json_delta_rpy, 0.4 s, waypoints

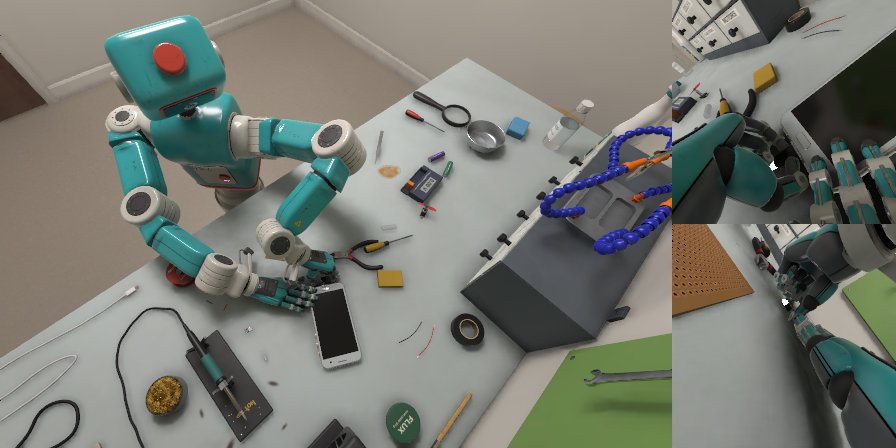R 400 231 733, 5 36 -93, 9 93 36, 21, tips 37 69 49, 18 96 63, 3 103 65, -12 97 63, -26 81 57. L 376 305 758, 34 11 -93, 28 -96 -1, 1, tips 12 -22 71, 12 -37 72, 4 -29 42, -7 -27 38, -14 -26 34. Camera 581 309 1384, -49 2 -87, -5 100 5

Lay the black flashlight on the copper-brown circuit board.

{"right": {"position": {"x": 0.3, "y": -2.7, "z": -11.8}, "rotation": {"roll": -3.5, "pitch": 0.9, "yaw": -0.2}, "grip": 0.08, "thumb": {"thumb_x": 0.6, "thumb_y": 0.0, "thumb_z": -0.2}, "index": {"index_x": -2.6, "index_y": -19.9, "index_z": 15.3}, "middle": {"middle_x": -1.8, "middle_y": -23.8, "middle_z": 17.7}, "ring": {"ring_x": 2.0, "ring_y": -15.0, "ring_z": 13.0}, "little": {"little_x": -0.2, "little_y": -0.1, "little_z": -0.7}}, "left": {"position": {"x": -4.3, "y": -1.2, "z": -3.7}, "rotation": {"roll": 0.0, "pitch": 0.2, "yaw": 0.0}, "grip": 0.00, "thumb": {"thumb_x": 1.7, "thumb_y": -18.2, "thumb_z": -9.7}, "index": {"index_x": 3.5, "index_y": 16.1, "index_z": -11.0}, "middle": {"middle_x": 0.0, "middle_y": -0.5, "middle_z": -0.5}, "ring": {"ring_x": 0.0, "ring_y": -1.0, "ring_z": -0.4}, "little": {"little_x": 0.0, "little_y": -1.0, "little_z": -0.8}}}
